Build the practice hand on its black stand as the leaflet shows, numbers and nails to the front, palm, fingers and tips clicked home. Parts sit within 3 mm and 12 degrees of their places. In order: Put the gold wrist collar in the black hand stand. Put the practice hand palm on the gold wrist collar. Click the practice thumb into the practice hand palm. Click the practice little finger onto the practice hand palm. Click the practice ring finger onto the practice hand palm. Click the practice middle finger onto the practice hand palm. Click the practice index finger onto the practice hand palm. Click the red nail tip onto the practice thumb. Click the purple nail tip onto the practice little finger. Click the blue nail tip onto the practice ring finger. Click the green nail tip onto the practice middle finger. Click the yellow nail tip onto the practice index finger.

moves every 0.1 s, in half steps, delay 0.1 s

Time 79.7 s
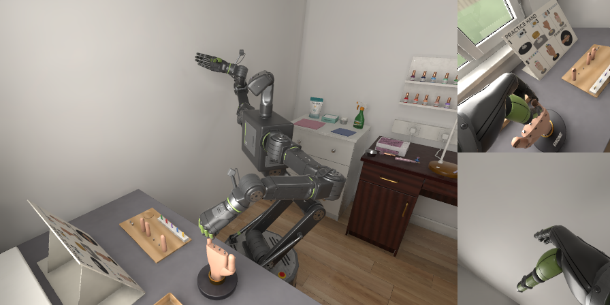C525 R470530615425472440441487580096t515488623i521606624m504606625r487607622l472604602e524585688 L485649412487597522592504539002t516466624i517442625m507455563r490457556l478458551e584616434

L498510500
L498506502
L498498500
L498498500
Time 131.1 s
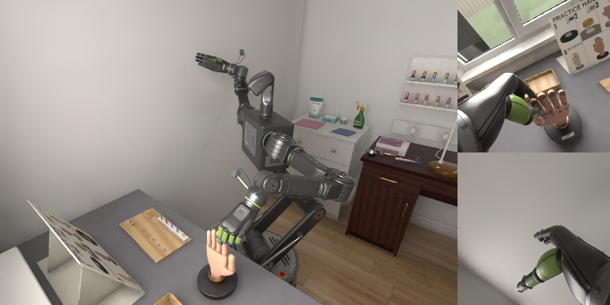C525 R470530616425472440441487580096t515488623i521606624m504606625r487607622l472604602e524585688 L497647402474596508562510577004t516467624i517442625m506455563r489457556l478458551e595622439

hold
hold
hold
hold
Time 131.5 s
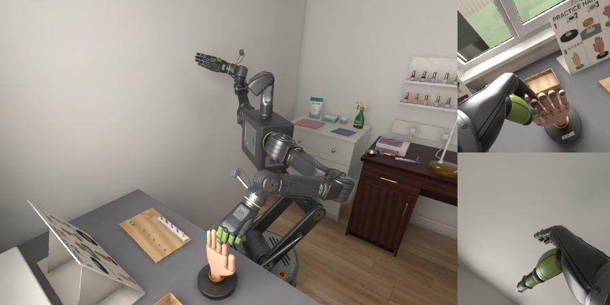C525 R470530615425472440441487580096t515488623i521606624m504606625r487607622l472604602e524585688 L497647402475596509563509578004t516468624i517443625m506455563r489457556l478458551e595621439

hold
L498500498
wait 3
Lt501487496i501511496
Lt500496499i500504499
Lt500501500i500499500
Lt500503500i500497500
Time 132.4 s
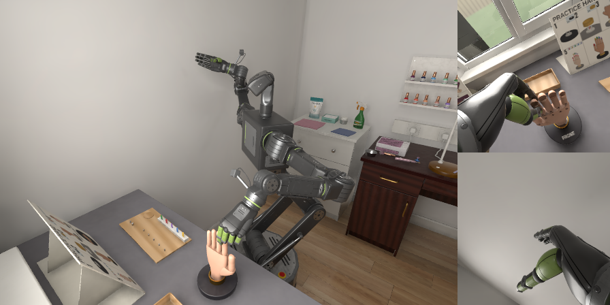C525 R470530615425472440441487580096t515488623i521606624m504606625r487607622l472604602e524585688 L497647402475596509563509578006t516469624i517442625m506455563r489457556l478458551e595621439

Lt500503500i500496500
Li500497500
hold
hold
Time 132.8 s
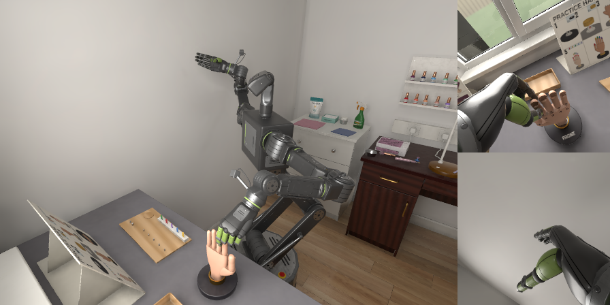C525 R470530615425472440441487580096t515488623i521606624m504606625r487607622l472604602e524585688 L497647402475596509563509578011t516472624i517438625m506455563r489457556l478458551e595621439

L496494503t500501500
L498478502
L497460505t499500500i499497500m500501504r500502503l501502502
L489448516498498502500t499500500m500500506r501503504l500501503
L475448533499496508500t499499500i498498500m500500506r500502506l501502506
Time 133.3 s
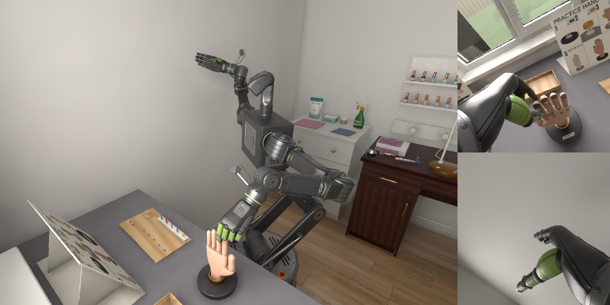C525 R470530615425472440441487580096t515488623i521606624m504606625r487607622l472604602e524585688 L497643402475596509562509578012t516473624i517438625m506455564r490457556l478458551e594621439

L459472556499492516500m500501507l500500504
L446502574496488521500i499499500m500501506r500500506l501501506
L439518584496488523500t500494499i500504499m500501504r500500504l501501503e493502497
L438518586496488525500t500497500i500502500e480500491
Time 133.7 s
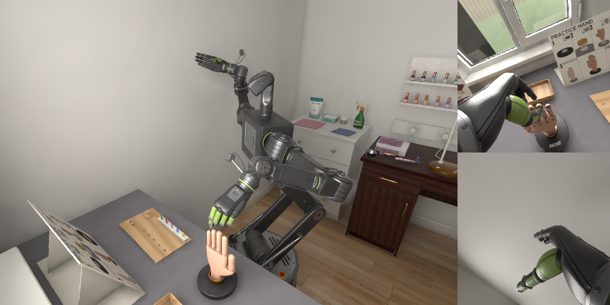C525 R470530615425472440441487580096t515488623i521606624m504606625r487607622l472604602e524584688 L487637415462592504555519581011t515472624i515435625m506456573r490460564l479460558e592620437

L435520584496488523500t500495499i500504499e465494484
L435526584497490519500t500500501i500501501
L437530582498492513500t500497499i500503499
L439534582497494507500t500500501i500500501
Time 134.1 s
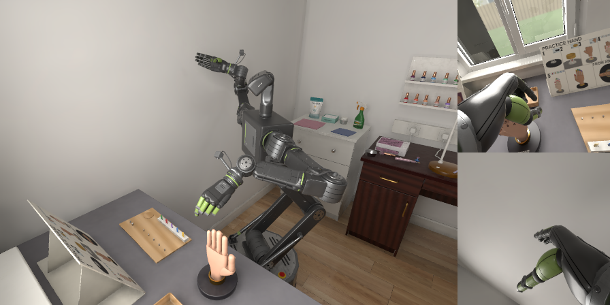C525 R470530615425472440441487580096t515488623i521606624m504606625r487607622l472604602e524585688 L473642433448585498545529584006t515468624i515438625m506456574r490460566l479461559e580617433

L439538580498496502500t500495499i500504499
L438542578499496496500t500502501i500498501
L440548577498498490500t500501500i500499500
L442552575499502484500
